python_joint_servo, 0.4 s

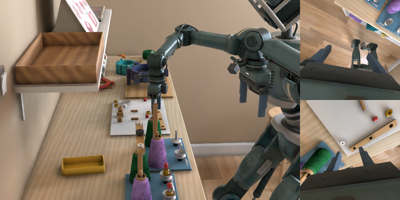R joints 96 51 -102 103 -88 81 -97, 460 -235 100, 0 0 -100, -52 -85 0, 55. L joints 127 71 -92 125 -61 109 -122, 307 286 302, 0 0 -100, 0 -100 0, 110. Torso joints 338. Base. Camera 962 1451 830, -25 -90 -36, -96 27 0
right.servo_j([1.676, 0.887, -1.787, 1.804, -1.538, 1.420, -1.688])
right.gripper.move(0.055)
left.servo_j([2.209, 1.246, -1.613, 2.185, -1.062, 1.900, -2.121])
left.gripper.move(0.110)
torso.move(0.338)
base.move(0.000, 0.000, 0.000)

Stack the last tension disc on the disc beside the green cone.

right.servo_j([1.647, 1.055, -1.781, 1.661, -1.552, 1.421, -1.781])
